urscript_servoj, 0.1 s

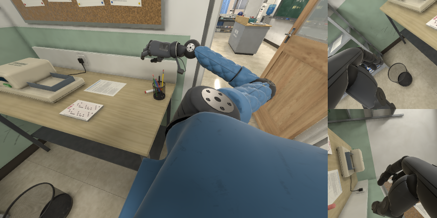R joints 117 136 -86 121 113 -28 -67, 366 -622 255, 71 -45 -54, 70 50 51, 20, tips 16 21 123, 26 72 125, 6 44 75, -13 40 67. L joints 123 9 -84 102 -104 96 -88, 495 -47 238, 0 0 -100, -100 0 0, 96, tips 17 13 122, 29 -106 123, 6 -107 125, -18 -107 121. Torso joints 238. Camera 128 -82 444, 20 -71 -68, -96 -28 0
servoj([2.0430, 2.3689, -1.5021, 2.1179, 1.9792, -0.4948, -1.1655]) # right
rq_move(202) # right
set_thumb([0.016, 0.021, 0.123]) # right
set_index([0.026, 0.072, 0.125]) # right
set_middle([0.006, 0.044, 0.075]) # right
set_ring([-0.013, 0.040, 0.067]) # right
servoj([2.1453, 0.1486, -1.4747, 1.7847, -1.8142, 1.6794, -1.5321]) # left
rq_move(0) # left
set_thumb([0.017, 0.013, 0.122]) # left
set_index([0.029, -0.106, 0.123]) # left
set_middle([0.006, -0.107, 0.125]) # left
set_ring([-0.018, -0.107, 0.121]) # left
set_torso([0.238])

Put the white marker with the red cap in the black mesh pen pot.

servoj([1.8618, 2.3402, -1.4744, 2.1678, 1.6085, -0.3203, -0.6936]) # right
rq_move(201) # right
set_thumb([0.017, 0.021, 0.123]) # right
set_index([0.025, 0.072, 0.124]) # right
servoj([2.1422, 0.1489, -1.4769, 1.7856, -1.8164, 1.6773, -1.5311]) # left
set_torso([0.239])
